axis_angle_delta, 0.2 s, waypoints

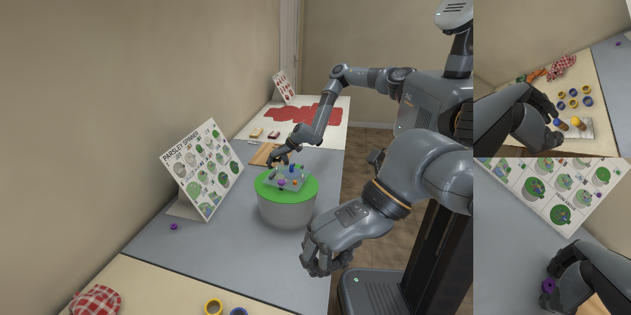R 553 -234 20, 0 1 -100, 98 -18 0, 37, tips 17 20 124, 26 73 125, 6 74 125, -13 40 67. L 475 519 289, -1 -1 -100, -97 -25 1, 23, tips 16 -27 124, 25 -67 125, 6 -67 125, -13 -40 66. Base. Camera 565 834 662, 15 -87 -47, -99 -13 -7

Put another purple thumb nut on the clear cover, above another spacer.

right position: 0.0 0.0 -0.4; rotation: 0.24 -0.78 -0.57 0.1; gripper: 3.7; thumb: 0.0 0.0 0.0; index: 0.0 0.0 0.0; middle: 0.0 -0.1 0.0; ring: 0.0 0.0 0.0
left position: 0.0 0.0 0.0; thumb: 0.0 0.0 0.0; index: 0.0 0.0 0.0; middle: 0.0 0.0 0.0; ring: 0.0 0.0 -0.1
base: 0.0 0.0 0.0
